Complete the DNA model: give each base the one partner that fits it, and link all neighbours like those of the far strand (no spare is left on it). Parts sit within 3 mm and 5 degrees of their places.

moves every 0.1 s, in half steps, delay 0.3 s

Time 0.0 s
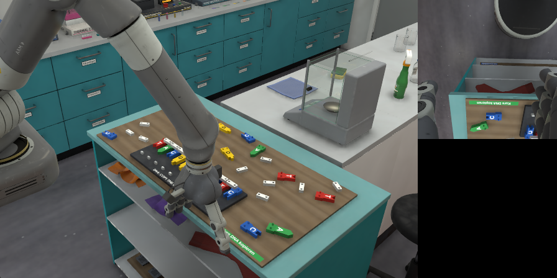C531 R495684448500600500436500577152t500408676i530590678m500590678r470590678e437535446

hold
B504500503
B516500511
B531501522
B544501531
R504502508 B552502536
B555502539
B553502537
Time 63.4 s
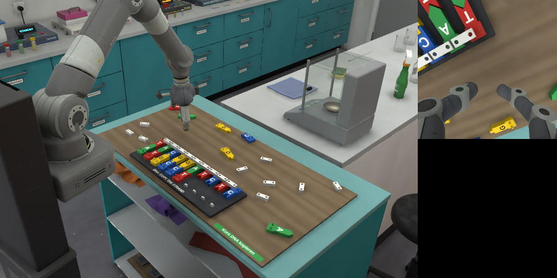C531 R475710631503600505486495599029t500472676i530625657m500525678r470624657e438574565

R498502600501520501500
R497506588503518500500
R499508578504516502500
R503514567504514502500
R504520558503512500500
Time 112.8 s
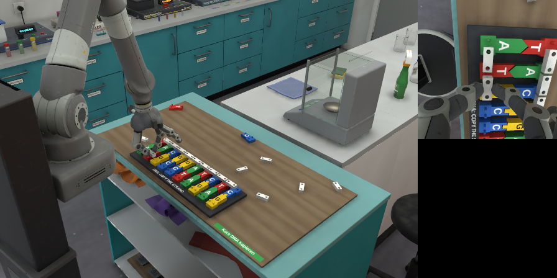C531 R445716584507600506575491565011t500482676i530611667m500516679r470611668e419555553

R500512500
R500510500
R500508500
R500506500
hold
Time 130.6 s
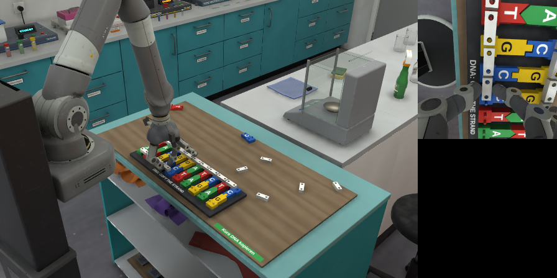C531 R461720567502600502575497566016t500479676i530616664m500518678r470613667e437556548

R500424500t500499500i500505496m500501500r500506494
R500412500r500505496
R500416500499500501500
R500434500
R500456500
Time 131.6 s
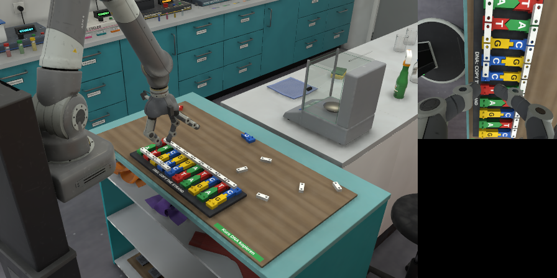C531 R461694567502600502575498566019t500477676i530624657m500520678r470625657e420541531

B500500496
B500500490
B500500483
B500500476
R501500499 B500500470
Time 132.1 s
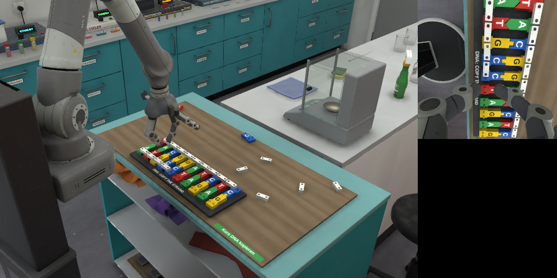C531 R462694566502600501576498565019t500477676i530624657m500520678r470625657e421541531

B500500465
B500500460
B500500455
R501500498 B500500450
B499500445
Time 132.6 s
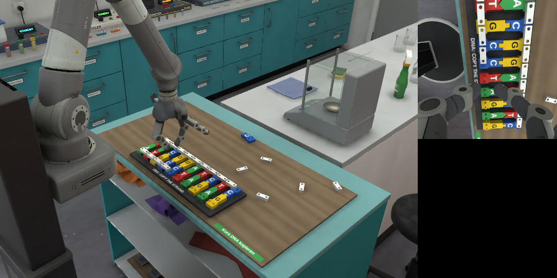C531 R471694559502600501582498557019t500477676i530624657m500520678r470625657e427541527

B499500441
B500500436
B500500432
B500500429
B499500426
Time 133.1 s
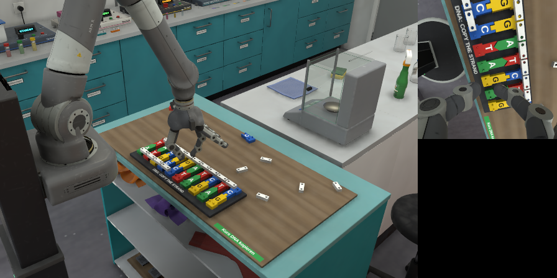C531 R485694541502600501592498538019t500477676i530624657m500520678r470625657e437541519

B499500424
B500500421
R501500498 B500500419
B499500418
B499500417
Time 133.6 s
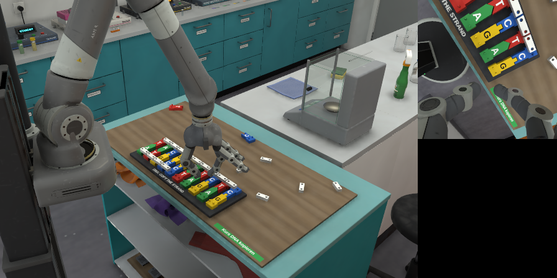C531 R500694510502600500600498508019t500477676i530624657m500520678r470625657e446541506

B500500416
B500500416
B500500417
B499500418
B499500420
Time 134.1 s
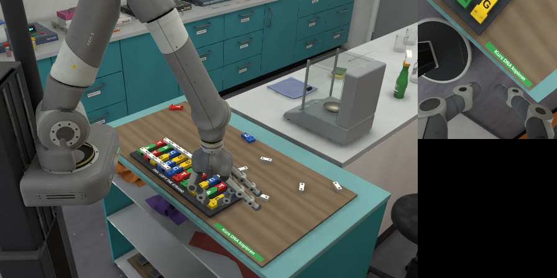C531 R504694475502600499597498476019t500477676i530624657m500520678r470625657e452541488

B499499421
B500499423
B500499426
B500499429
B499499432
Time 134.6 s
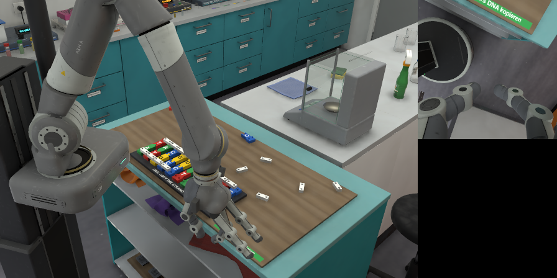C531 R497694442502600499585498447019t500477676i530624657m500520678r470625657e451541470

B499499437
B500499441
R501500502 B500499445
B499499450
B499499455
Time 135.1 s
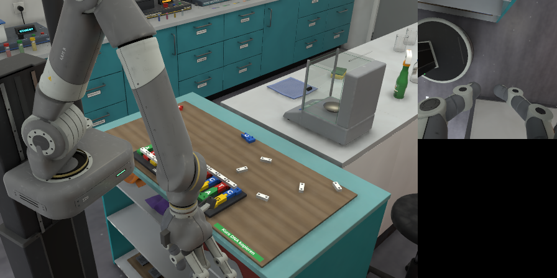C531 R484694417501600498569498427019t500477676i530624657m500520678r470625657e447541456

B500499460
R500500500 B500499466
B499499472
B499499478
B500499483
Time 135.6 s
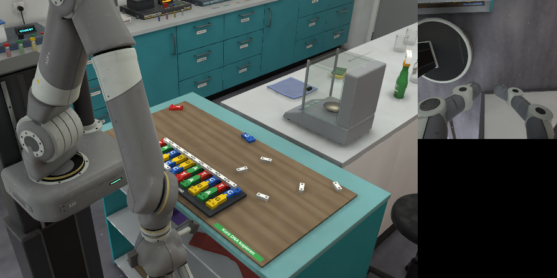C531 R472695403501600498555498417019t500477676i530624657m500520678r470625657e443541448

R502500501 B500499490
B500499496
B505499499
B516499500
B528499505
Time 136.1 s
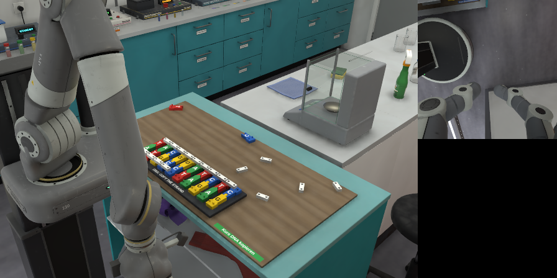C531 R468695399501600498551498414019t500477676i530624657m500520678r470625657e441541446

B539500511
B549501512
B556501511
B561501509
B563502508
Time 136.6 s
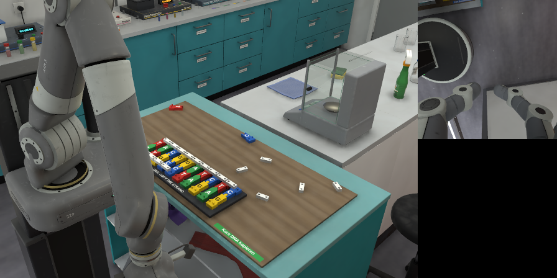C531 R478694385501600498550497413019t500477676i530624657m500520678r470625657e451541432

B562502507
B558502504
B553502503
B546502502
B536502500
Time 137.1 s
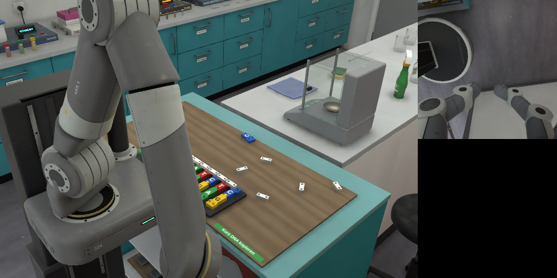C531 R501695360501600498551498414019t500477676i530624657m500520678r470625657e473541407

B524502499
B513502498
B503502499
B499502504
B499502513
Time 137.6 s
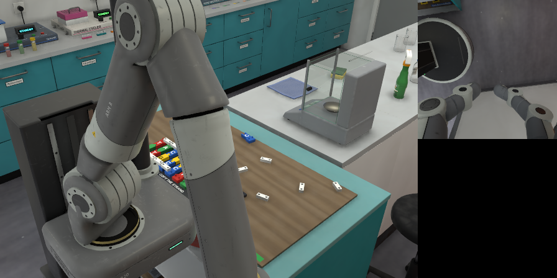C531 R513695347501600498551498414019t500477676i530624657m500520678r470625657e485542394

B500502521
B500502527
B500502533
B500502540
R501500501 B500502546
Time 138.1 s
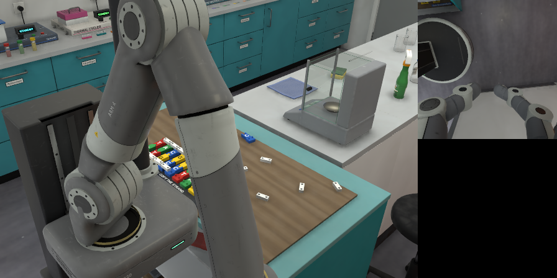C531 R517694352501600498556498417019t500477676i530624657m500520678r470625657e487541397

B500502551
B500502556
B500502561
B500502565
R501500502500498500500 B499502569
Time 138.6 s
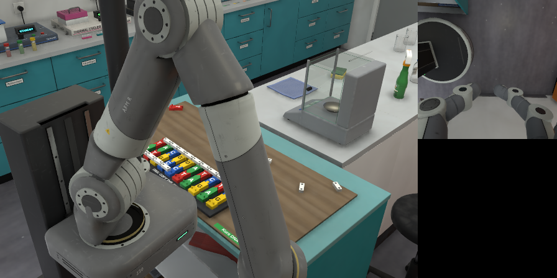C531 R529694366501600498569498427019t500477676i530624657m500520678r470625657e492541406

B499502573
B499502577
B500502578
B500502580
B499502581
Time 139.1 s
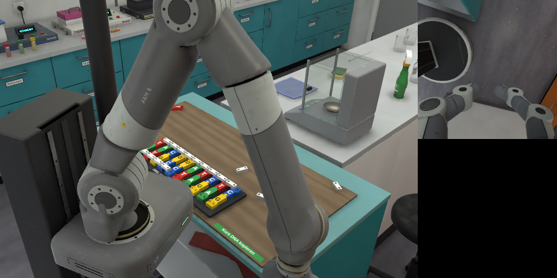C531 R542694391502600499586498449019t500477676i530624657m500520678r470625657e496542421

B499502582
B499502583
B499502582
B499502581
B499502580
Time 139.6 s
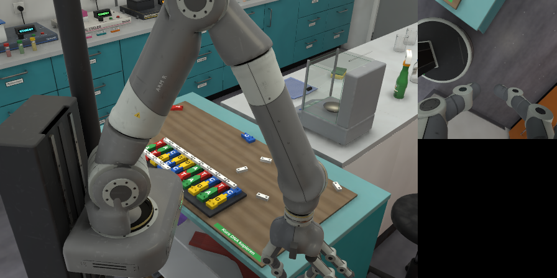C531 R549694428502600499598498481019t500477676i530624657m500520678r470625657e496542439

B499502578
B499502575
B498502571
B498503568
B498503566
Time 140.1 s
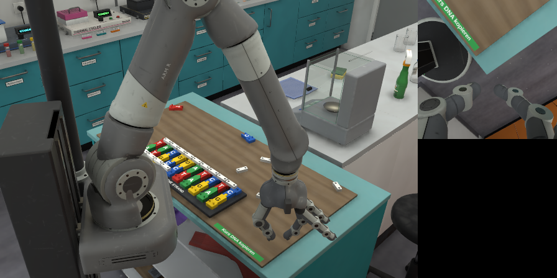C531 R544694462502600500599498512019t500477676i530624657m500520678r470625657e491542455

B498503560
R501500498 B498503555
B498503550
B498503545
B498503539
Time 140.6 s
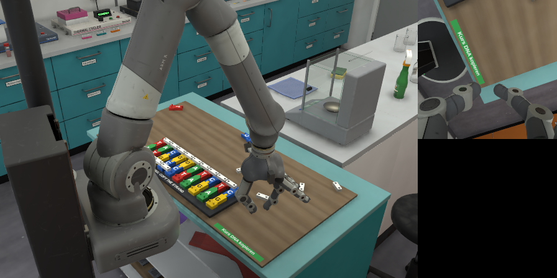C531 R534695484502600500594498533019t500477676i530624657m500520678r470625657e483542467

B498503533
B498503526
R501500498 B499503520
B499503513
R501500498500502500500 B499503506
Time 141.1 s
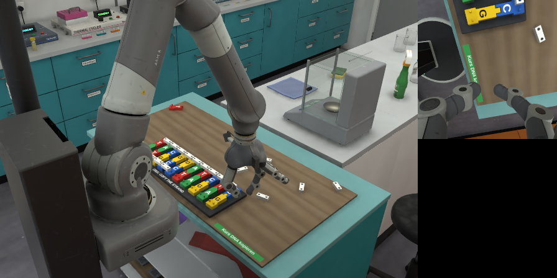C531 R524694498502600501588498548019t500477676i530624657m500520678r470625657e477541472

hold
hold
hold
R506500502 B500500500
R514502505500502500500
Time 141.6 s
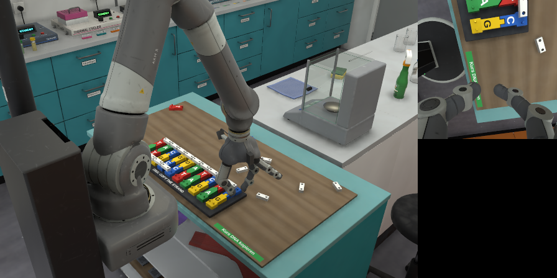C531 R522694499502600501587498550019t500477676i530624657m500520678r470625657e475541473

R534506518500504500500
R559508532500506500500
R583512543500508500500
R601518552501510498500
R611522556501512498500
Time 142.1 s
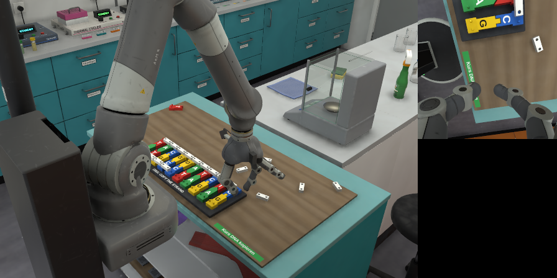C531 R528695502502600501588498548019t500477676i530624657m500520678r470625657e480545477

R614524558501512498500
R614526558501510498500
R612528557501510498500
R612526557502512497500
R614524558502512497500
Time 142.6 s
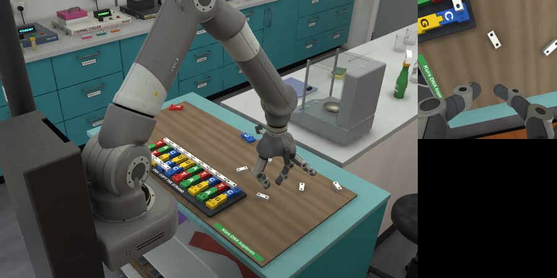C531 R560702519502600500593498538019t500477676i530624657m500520678r470625657e496561491

R611522556502512497500
R605520554502510497500
R592516547502508497500
R581512541502508497500
R574510538501508498500
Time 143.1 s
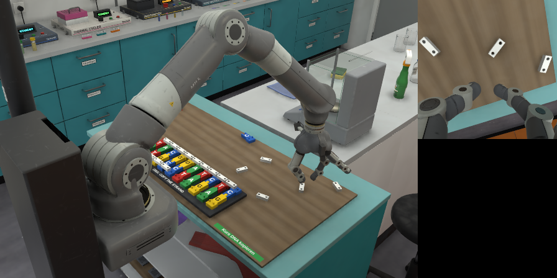C531 R590708534502600500596498528019t500477676i530624657m500520678r470625657e513586499

R564514531501506498500
R552520527502504497500
R545522524502504497500
R531526516501504498500
R518532509
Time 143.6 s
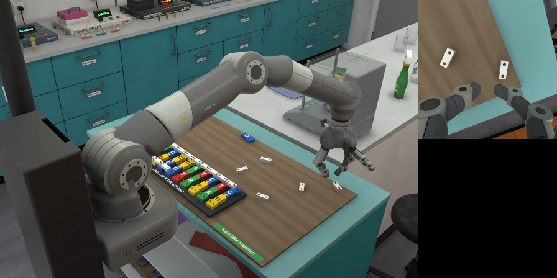C531 R608712543502600500598498522019t500477676i530624657m500520678r470625657e525611499

R509526504
R503516502
R502508501
hold
hold
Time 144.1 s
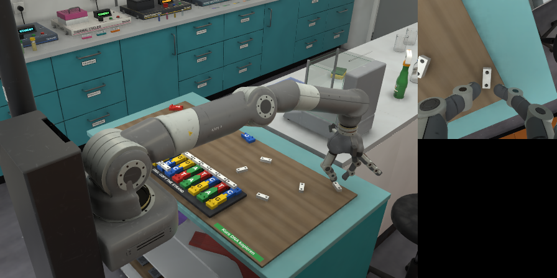C531 R613719546503600500598497520019t500477676i530624657m500520678r470625657e529627496

hold
R499506502
R496516502
R496524502
R499524502
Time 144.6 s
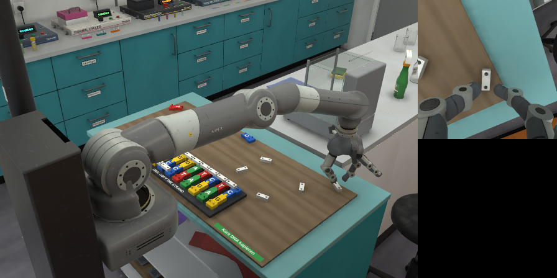C531 R613720547503600501598497520019t500477676i530624657m500520678r470625657e529628496

R500522500
R501516498t500505500m500495500
R501508498m500494500
Rt500505500
R500502500t500505500m500494500
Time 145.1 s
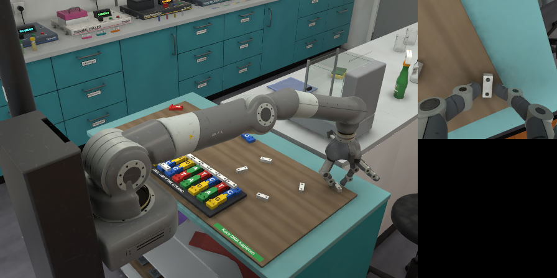C531 R613726547503600500598497520019t500477676i530624657m500520678r470625657e529633496

Rt500503499m500495498r500499501
Ri500496503m500494497r500496503
R500502500i500495504m500495497r500495504
Ri500495504r500495504
Ri500493506r500493506
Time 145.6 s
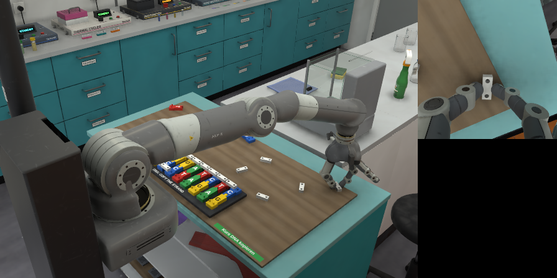C531 R613727547503600501598497520011t500481676i530623658m500516679r470623658e530633496

R500500500i500492506r500492506
R500496500i500495504r500495504
R500488500i500499500r500499500
R500472500i500499500r500499500
R497456500
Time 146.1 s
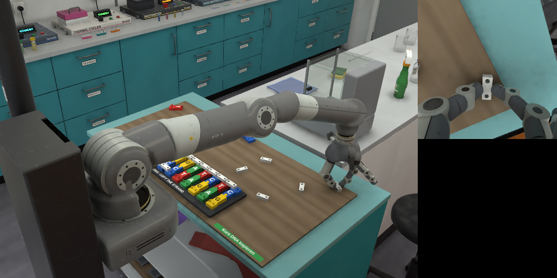C531 R613727547503600500598497520011t500481676i530613666m500516678r470613666e530633496

R489444502i500497502r500497502
R475442504500498500500
R455452503500494500500
R436468505500494500500e450402530
R421478505498492499500
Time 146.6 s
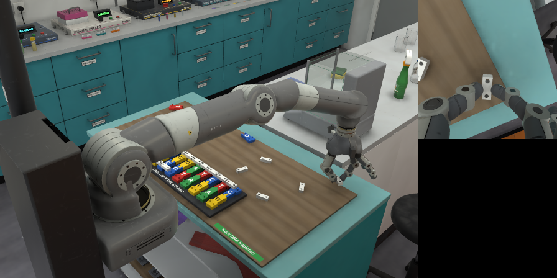C531 R612716547504600501598496520011t500481676i530612667m500516678r470611667e526617499

R405490506497490500500
R390498507499490502500
R377500507499490502500
R367500510499488502500
R362502511499486502500
